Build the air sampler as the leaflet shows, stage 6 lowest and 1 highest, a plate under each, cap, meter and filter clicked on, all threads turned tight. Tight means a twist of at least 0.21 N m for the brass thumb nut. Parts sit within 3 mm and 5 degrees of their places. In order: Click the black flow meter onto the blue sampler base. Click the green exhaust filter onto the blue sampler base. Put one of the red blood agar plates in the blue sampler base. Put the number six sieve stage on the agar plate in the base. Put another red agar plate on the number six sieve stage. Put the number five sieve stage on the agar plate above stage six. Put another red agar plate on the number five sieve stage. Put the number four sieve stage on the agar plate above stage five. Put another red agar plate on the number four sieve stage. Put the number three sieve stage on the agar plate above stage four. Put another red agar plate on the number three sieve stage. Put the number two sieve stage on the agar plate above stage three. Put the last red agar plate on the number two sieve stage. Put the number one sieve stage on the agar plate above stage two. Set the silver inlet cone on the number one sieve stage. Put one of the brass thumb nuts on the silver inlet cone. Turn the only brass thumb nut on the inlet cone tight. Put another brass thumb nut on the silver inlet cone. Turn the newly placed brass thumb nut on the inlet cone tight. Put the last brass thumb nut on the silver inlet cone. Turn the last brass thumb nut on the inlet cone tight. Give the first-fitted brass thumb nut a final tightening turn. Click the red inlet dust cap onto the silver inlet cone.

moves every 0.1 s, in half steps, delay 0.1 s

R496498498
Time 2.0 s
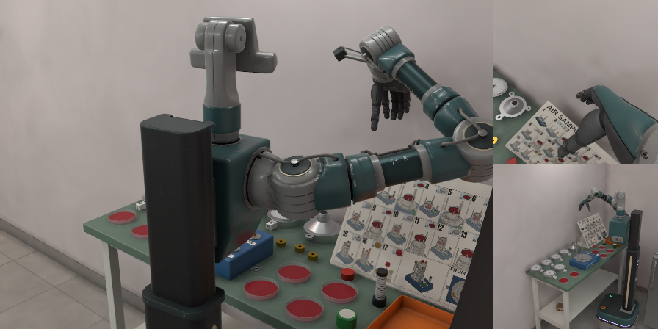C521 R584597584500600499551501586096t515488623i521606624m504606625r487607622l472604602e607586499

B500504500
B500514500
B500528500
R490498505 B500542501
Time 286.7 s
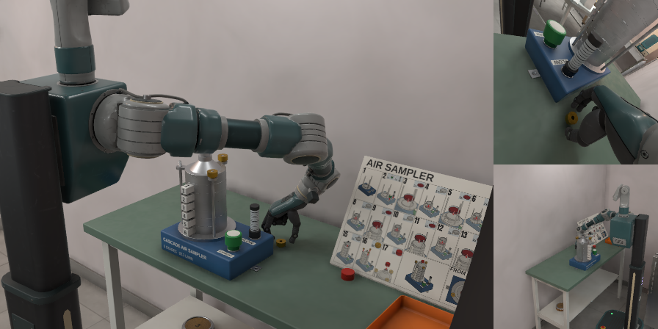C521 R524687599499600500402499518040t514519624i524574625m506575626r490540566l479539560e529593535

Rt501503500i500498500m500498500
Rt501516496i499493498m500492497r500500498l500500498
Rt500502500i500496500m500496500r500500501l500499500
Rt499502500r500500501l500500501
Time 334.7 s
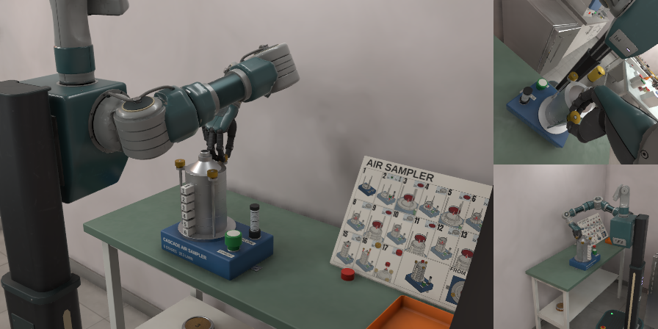C521 R484629611501600500446500416018t516531624i524563625m506566625r490540561l479539555e514560560

R496498502502570502500t502531486i497485494r500501497l500501498
R496498502502570500500t503530487l500501498
R496498504502570500500t503529487m498482492
R494498504500562500500t504528488i497486495r499501498l500501499
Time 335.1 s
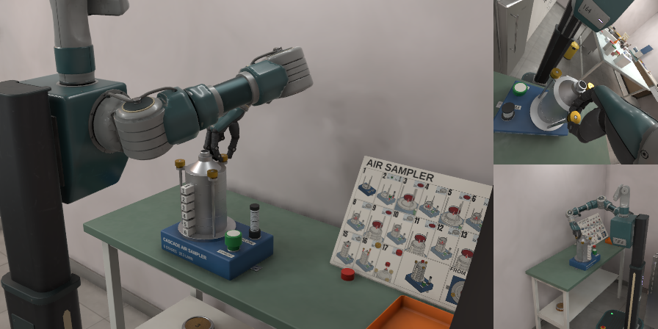C521 R484629611500600499410500456018t514531623i524562625m508567625r490541558l479540552e521560552

R496498506502552502500e519490461
R496498506502548500500t504527489i497487496m499483493l500501499
R496498506502546500500r500502499l500501499
R496498506502546500500t504526490
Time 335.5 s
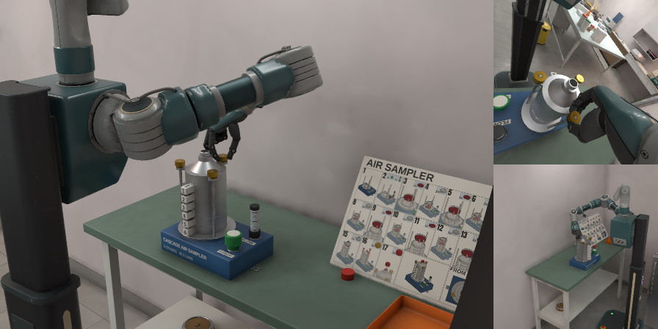C521 R484629611500600499400500491018t514531623i524562625m506566625r490541556l478541551e525558543

R498498506502544500500t504525490i497488495m499484493
R498498506502536500500t504524491
R499498508502526500500t505523491i497489496m499485494
R499498508502518500500t505524491
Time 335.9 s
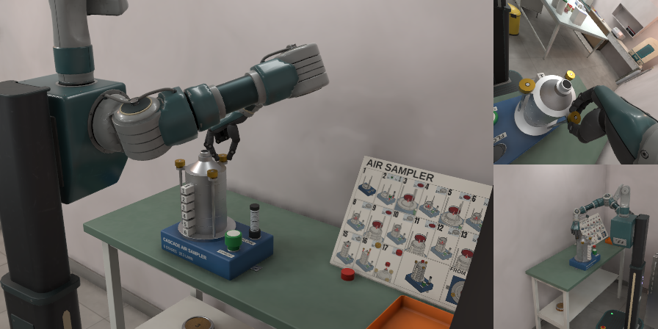C521 R484629610500600499402500517018t513531623i524562625m507566625r490543556l478542551e527556537

R501498508502516500500t506525490m499484493
R501498508502518500500t506526490i497488496
R501498508502518500500
Rt506527489
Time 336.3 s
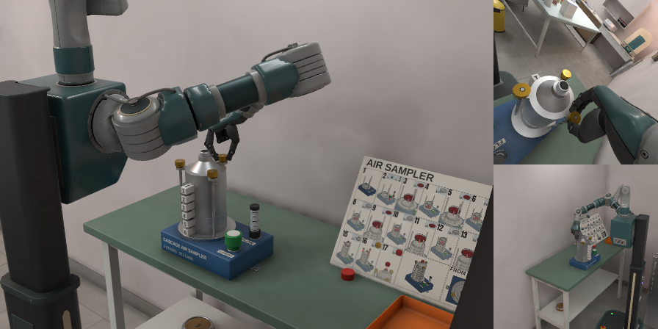C521 R484629610499600499404499528019t514531623i524562625m507566625r490543556l478542551e528555534

hold
hold
R500498506502524498500
R500498506502544498500
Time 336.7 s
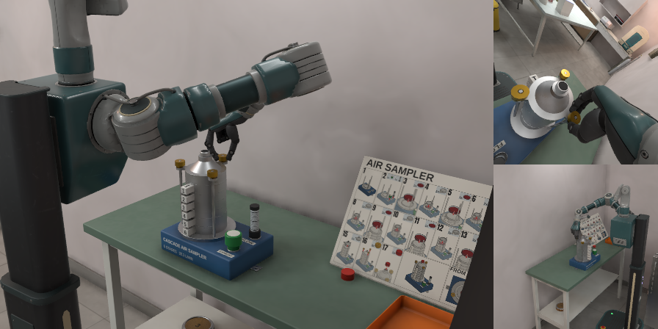C521 R484629610499600499405499531019t514531623i524562625m507566625r490543556l478542551e528555534

R500498506502536500500t507526489
hold
hold
R502498506502526498500t509527489
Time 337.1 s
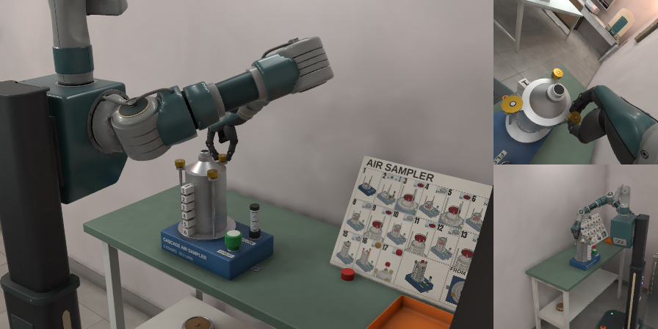C521 R484629610499600499412499548019t513530623i524562625m507567625r490543556l478542551e528552530

R502496504502546498500t509528489i498487495m498483493e498476474
R502496504502536500500
R500496502502516500500
Rt511528489
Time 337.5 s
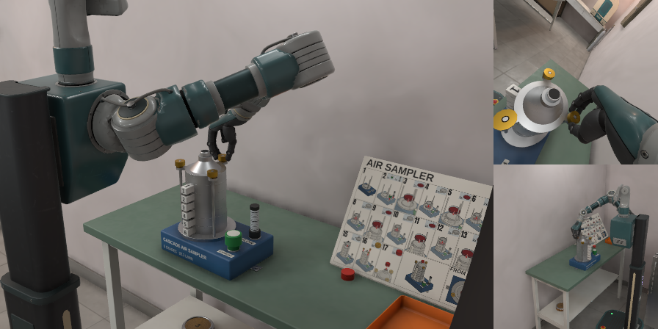C521 R484629611499600500424499565018t512531623i525562625m506566625r490543556l478542551e528549527

hold
R496498498500500500500t512527489m499484493
hold
hold
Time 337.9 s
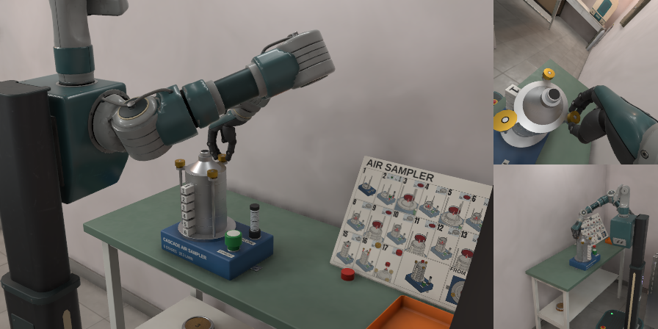C521 R484629611499600500424500565018t512531623i525562625m506566625r490543556l478542551e528548526

hold
R500498500500504498500t511524492i497488496m500486495
R502498502500506498500t505510497i498495498m500494498
Rt500499500i500501500m499500500
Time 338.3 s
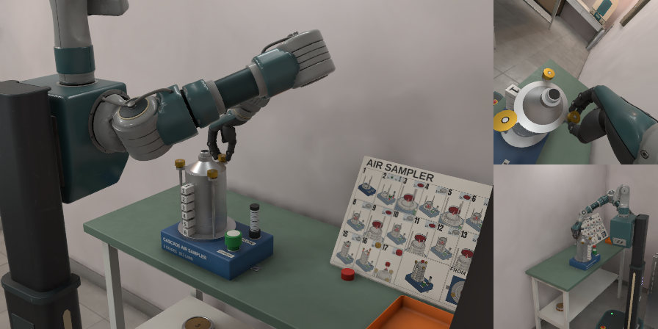C521 R484629611499600499424500565018t513531623i525562625m506566625r490543556l478542551e528548526

R500498502502500500500t500499500m499501500
R500498502502500500500t500498500i500501500m500501500
R500494502t501500500
R500470500t500498500i500501500m500502500
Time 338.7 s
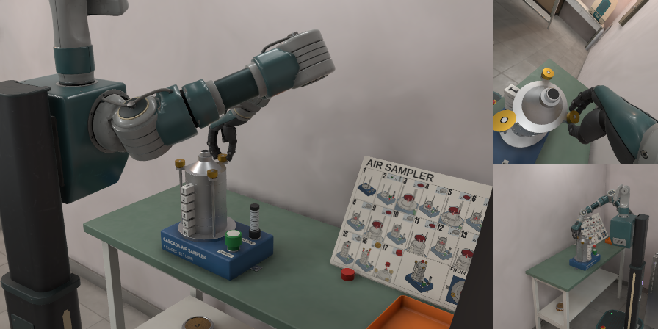C521 R484629611499600500425499566023t512528623i526565625m506568626r490543556l478542551e528548526

R506446494t501492500i499508499m500508499r500499502l500499501
R532450474t502488501i498513500m500510500r500498506l501498505e511504451
R559474456i498511500m500507500r500499504l500498504e523532430
R578512446r500497504l501498504e527552428
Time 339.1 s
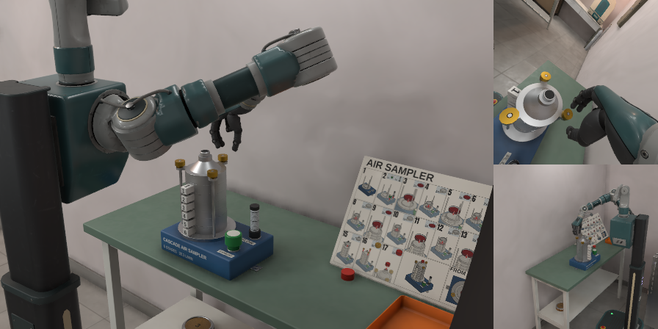C521 R489621608500600500425499566040t514520624i525575625m506576625r490541559l478540554e528546521

R580544446t501498500r500498504l501499504e525566434
R577562449e518562445
R573566451e512556447
R571568451498498498500r500500502l500500502e507544457
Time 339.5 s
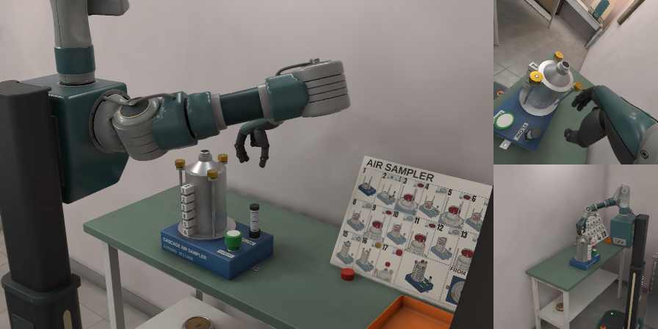C521 R504628598499600500425499566046t515517624i524578625m506577625r490539564l479539558e533558506

R571568451498494498500
R571570451500490498500r500501501
R571570451500486500500r500501501
R573568451500484500500
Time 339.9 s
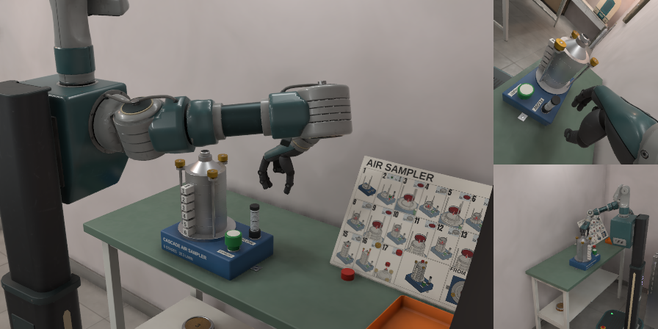C521 R522645586500600500422500562046t515517624i524578625m506577625r490540565l479539560e535567499

R573568453500482498500
R573566451500482498500
R573564451500484498500
R575564449500484500500
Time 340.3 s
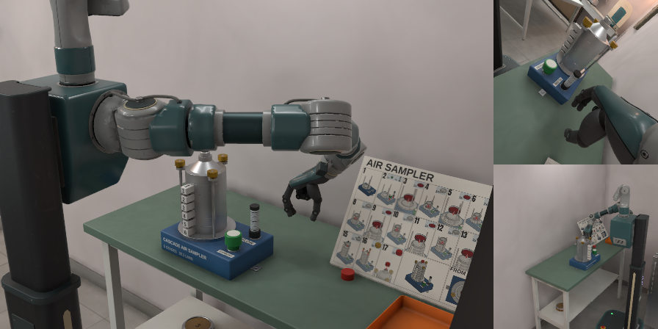C521 R535657577499600500415500553046t515517624i524578625m506577625r490540566l479539560e535575498

R575562449500482500500
R577556449500482498500
R577548449500484498500
R565536455500486498500
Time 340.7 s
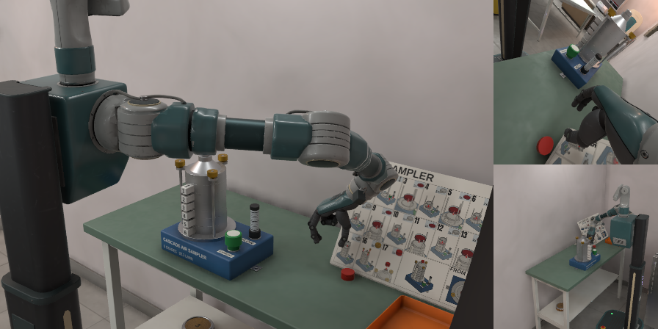C521 R554672565499600500409499541046t515517624i524578625m506577625r490540566l479539560e535582502

R552524464500490498500
R527510480500494498500
R507500491
Re501498510
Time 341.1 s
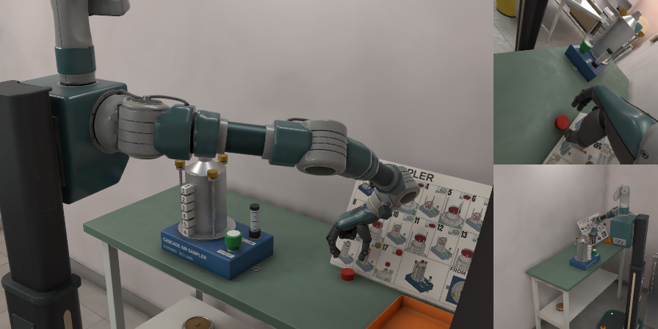C521 R563676559499600500406499535046t515517624i524578625m506577625r490540566l479539560e535588508

hold
hold
R496520498
R496540498498500500500
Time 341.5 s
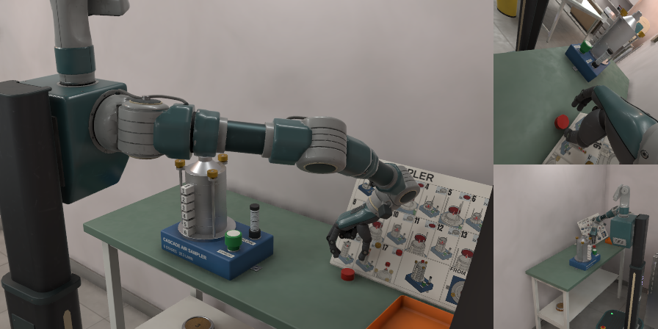C521 R564676559500600500406500535046t515517624i524578625m506577625r490540566l479539560e535587508

R496550498
R498548500
R496540498
R496528498t500503500i500498500m500497500
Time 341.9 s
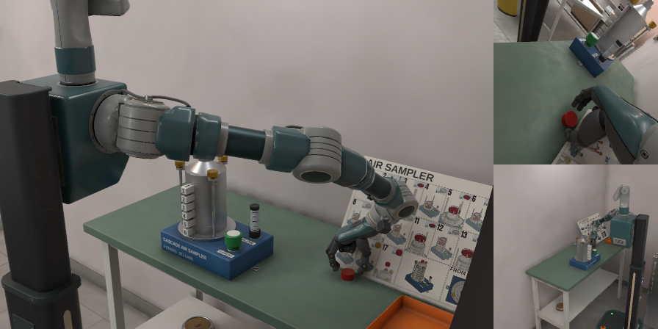C521 R564687559499600499406500535046t515517624i524578625m506577625r490540566l479539560e534593514

R496514498500502498500t500508500i500492500m500491500
Rt500511500i500489500m500489500
R496498498500500498500i500490500m500495500
R498498498500498500500t500503500i500496500m500495500
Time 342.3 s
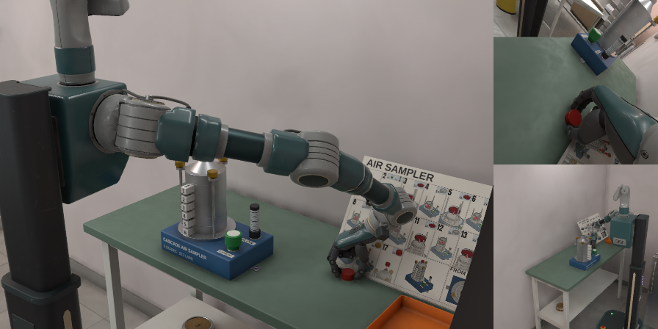C521 R563690559500600499407500536033t515523624i524571625m506570625r490540566l479539560e533596515

Rt500505499m500496499
R496498500t502520494i499492498m500488496r500500498l500501498
Rt504534487i498485495m500483493r500500497l501500497
Rt504535486i498483495m499482492
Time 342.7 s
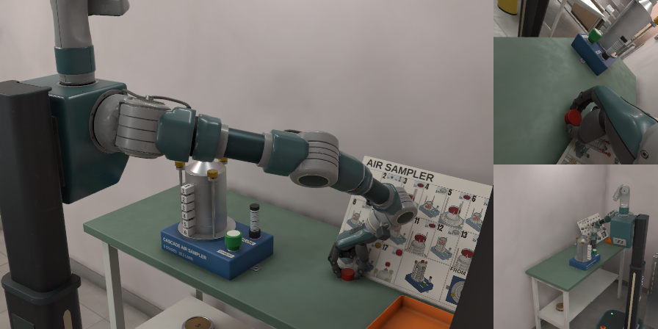C521 R564690559499600499406500535026t515526624i524567625m506568626r490540565l479539559e533597515

Ri498482495m499480492r500500497l501501497
Rt503531488i497483495m499481492r500500497l501500497
R496494498t502528490i497485495m500484493
R492476501500498498500t502524492i498488496m500487495r500500497l500500498
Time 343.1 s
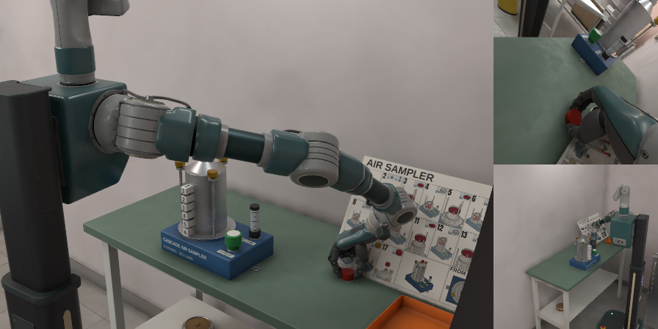C521 R564690559500600499406500535025t515527624i524566625m505567625r490540561l479540555e533597515

R484454503500492498500t501519494i499491497m501489496l500500498
R467438512500480500500t501516496i499493498m501491497r500501497l500500498
R447434522500470500500t501514496i499494498m501492497l500501498
R436434529500464500500t501513497
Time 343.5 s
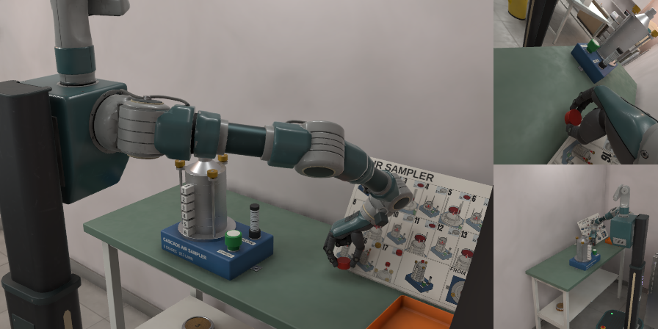C521 R561682560500600499404500528026t515526624i524566625m506567625r491540559l479539553e535590511

R432434527500462500500t501515496r499501499
R430438527500462500500t501520494i498491498m499489496l500501499e502458506
R430438527500462500500t502524492i498490497m499487495r499501499
R430440529500462502500t502526492i498489497m499486495r500501499l500501499
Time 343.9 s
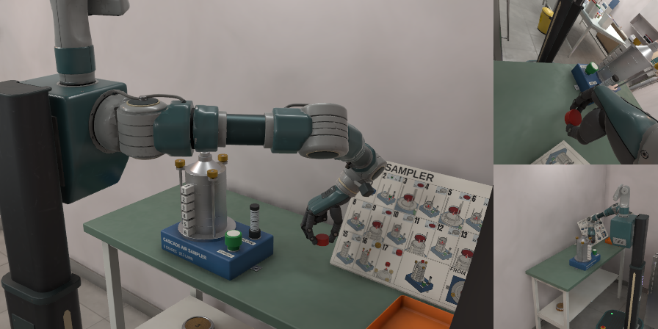C521 R547669566501600500400501502026t515526624i524566625m507567625r490541557l479541552e536580509

R430440529498464502500
R430442529498464500500i498488497r500501499
R428442529500462500500t502525492
R428442529500462500500t502523493i499489497m500487495
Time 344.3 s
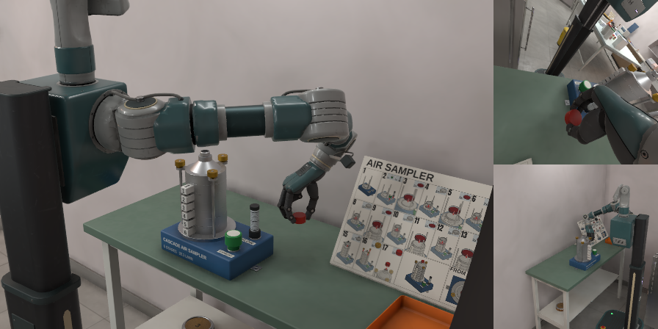C521 R531655573501600500404501471025t515526624i523566625m506567626r490542556l478542551e535573513

R428442529500464500500t502521493i499490497m500488495r500501500
R428442529500464500500t502519494i499491497e491468543
R428442529498462500500t501518495m500489496
R428442529500462500500i498492498m500490496
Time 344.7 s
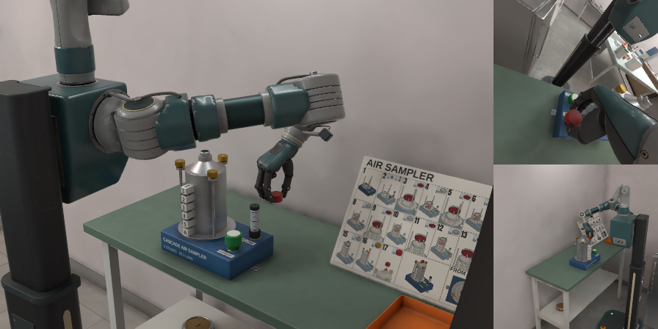C521 R519644578501600500414501450025t515526624i524566625m506567625r490543556l478542551e534567519

R428444529500464502500t502520494m500489496
R430444527500464502500t502521494i499491498
R428444529500462500500
R426444529500462500500t502522494i499490497m500488496
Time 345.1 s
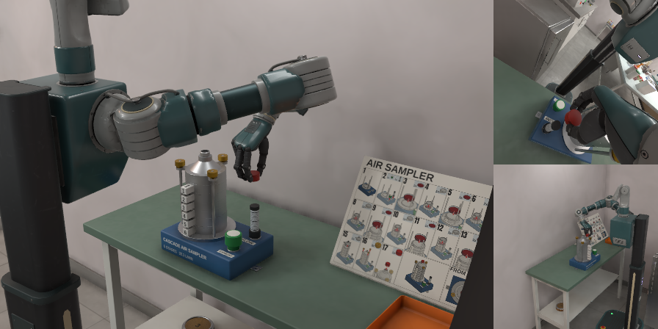C521 R504632584500600500431500428026t515526624i524566625m506567625r490543556l478542551e531561530

R426444529500464500500t502521494e468468560
R428444529500464500500i498491497m500489496e462462561
R428444529500464500500t502520495e460466559
R428444529500464500500t501519495i498492498
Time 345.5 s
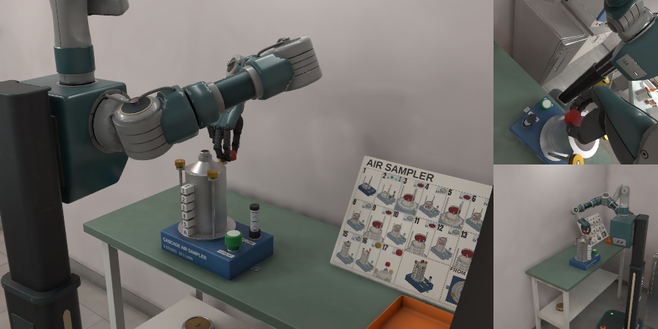C521 R488619592501600500456501410026t515526624i524566625m506567626r490543556l478542551e524553542

R432446527500464500500
R441456522500470500500
R455468517500478500500m500490496
R475488510500488500500
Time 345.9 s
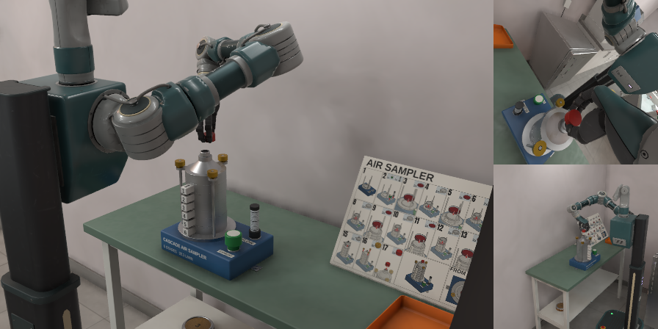C521 R475609597500600500478500402026t515526624i524566625m506567626r490543556l478542551e515548553

R490504503
R498512498t502518495i499492498
R498510498500500500500
hold
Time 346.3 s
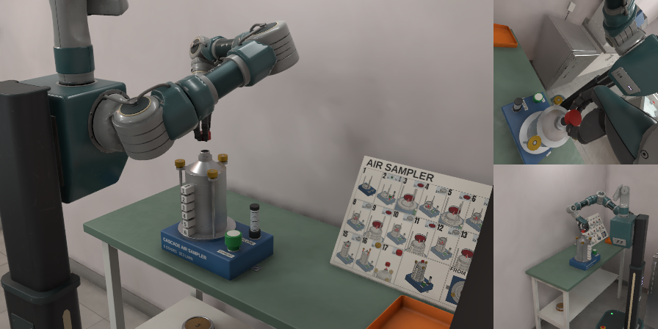C521 R473610598500600500481500402026t515526624i524566625m506567626r490543556l478542551e513547556

hold
hold
hold
R498522500
R496542500498500500500
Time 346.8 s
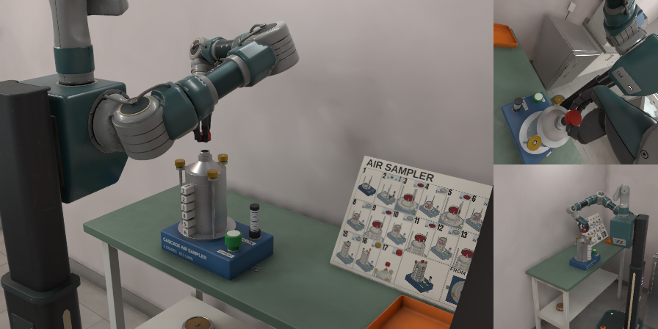C521 R473610598500600500482500402026t515526624i524566625m506567626r490543556l478542551e513548556

R496542500
R496530500
R498522498
R498520498
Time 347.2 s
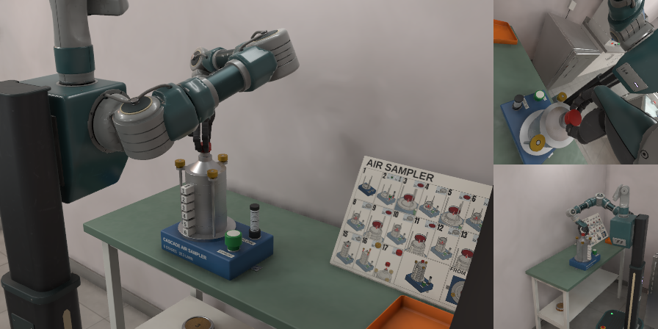C521 R473618598500600499481499402026t515526624i524566625m506567626r490543556l478542551e514552558

R496518500
R496518500
hold
Rt501520494i498491498m499489497
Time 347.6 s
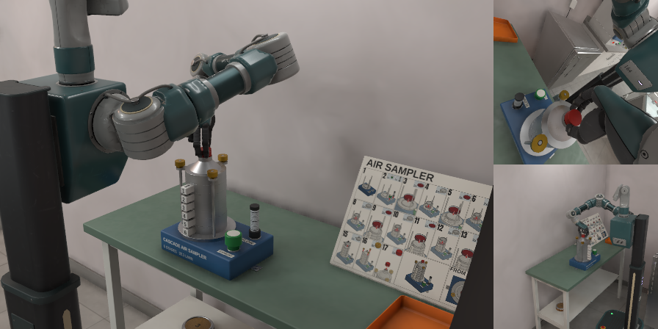C521 R473621598500600499482499402026t515526624i524566625m506567625r490543556l478542551e514554558

R498502500t501523493i498490497m499489496
R498496500t502524492m499488496
R496496500m500488496
Rt502523493
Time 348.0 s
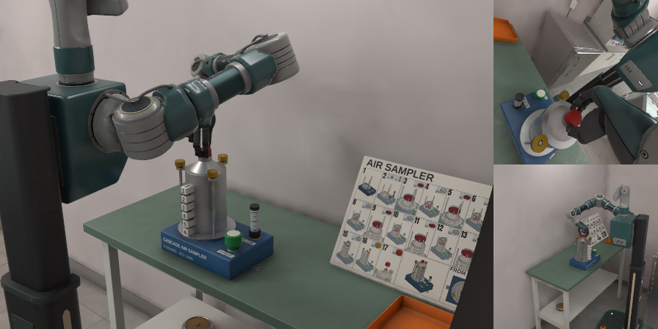C521 R473621598500600499482499402025t515526624i524566625m506567625r490543556l478542551e514554558

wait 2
Rt501516496i499492498m500491497
Rt500506499i500497499m500497499
Rt500499500i500501500m500501500
Rt500499500i500502500
Rt500499500i499502500m500502500
R496494500t500498500i500502500m500502500
R498478498t500495500i500505500m500506500r500499501l500499501
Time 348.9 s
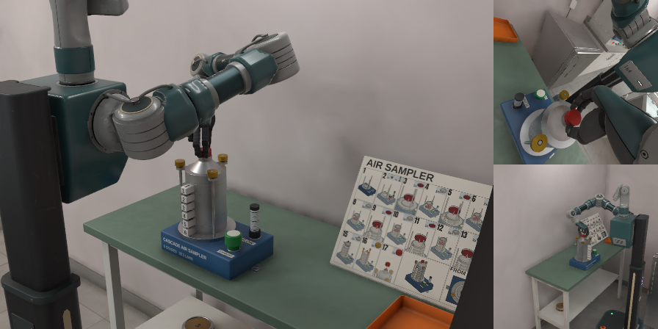C521 R473621598500600499482499402030t515524624i524569625m506569626r490543556l478542551e514554558

R498458500t500492500i500508500m500508500r500500503e494474494
R499438510r500498506l500499504
R500426522t500496500m500503499r500499504l500499503e476456504
R503428536i500501500r500498506l501499506e461446513
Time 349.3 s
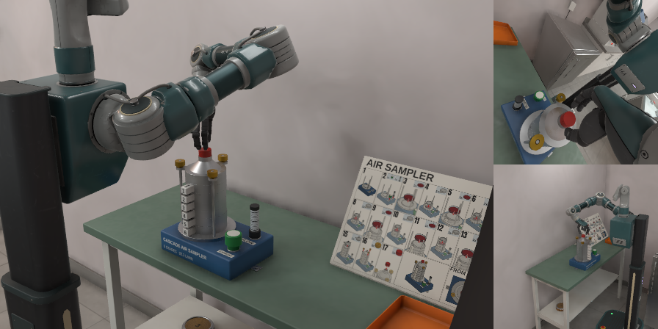C521 R473613599500600499482499402044t515517625i524576625m506577626r490542559l478541552e513549557

R505436546r500499505e451446519
R505454546r500498503l501499504e458468523
R505472538r500500502l500500502
R501488520
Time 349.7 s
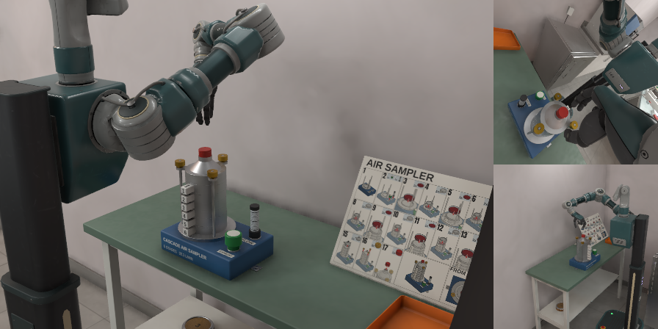C521 R474599608500600499481499402046t515516624i524578625m506577625r490540565l479539558e504539560

Rl500500501
hold
hold
hold
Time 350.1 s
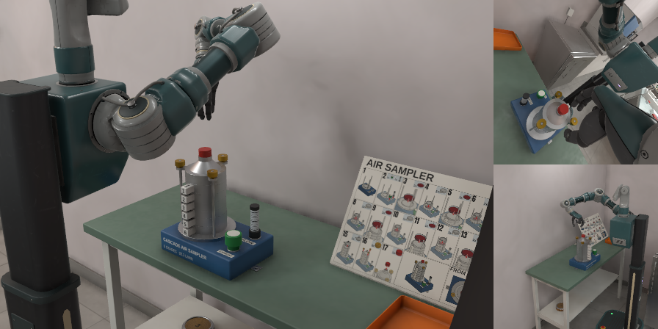C521 R475598611500600499482499402046t515516624i524578625m506577625r490540566l479539559e503539562

hold
hold
hold
hold
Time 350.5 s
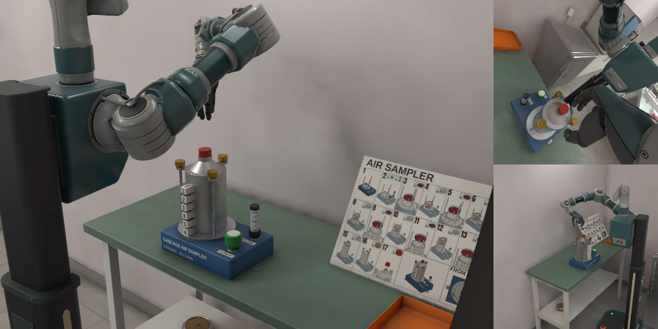C521 R475598611500600499481499402046t515516624i524578625m506577625r490540566l479539560e503539562

hold
hold
hold
hold
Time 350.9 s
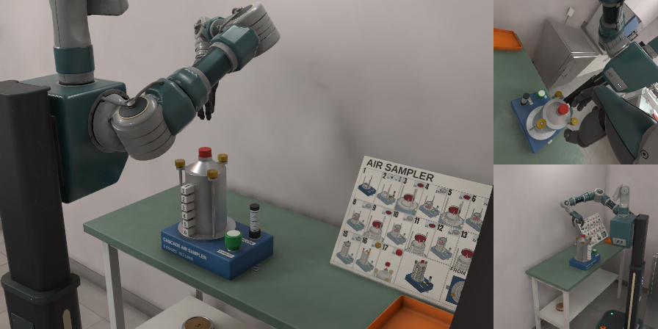C521 R475598611500600499482499402046t515516624i524578625m506577625r490540566l479539560e503539562

done
